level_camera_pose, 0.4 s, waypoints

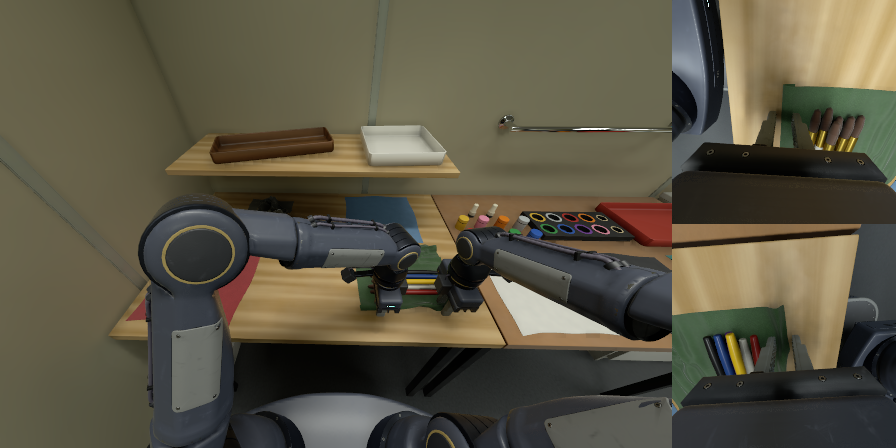R 274 535 282, 0 100 0, 0 0 -100, 22. L 110 534 280, 0 100 0, 0 0 100, 22. Base. Head 0 42. Camera 549, 0 67 74, 100 0 0
R568634321500600500500500400022 L528634320500600500500500600022 B500500500 E500500

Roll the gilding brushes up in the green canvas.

hold
